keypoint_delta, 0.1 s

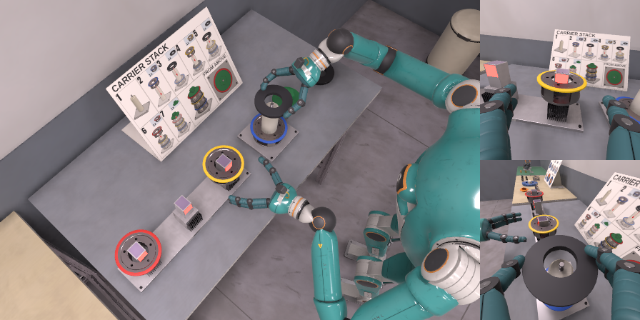R 103 918 674, -74 53 -42, -54 -9 83, 98, tips 0 -62 145, 12 45 147, -12 61 145. L 24 1007 452, -81 15 56, 56 -4 83, 126, tips 0 75 145, 12 -74 147, -12 -75 147. Base. Camera 1130, 0 89 46, 100 0 0

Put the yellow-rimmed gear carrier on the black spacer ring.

R498519502491496512509500484t500514501i500496500m500483501 L481509513500500500500500500t500500500i500500500m500500500 B500500500
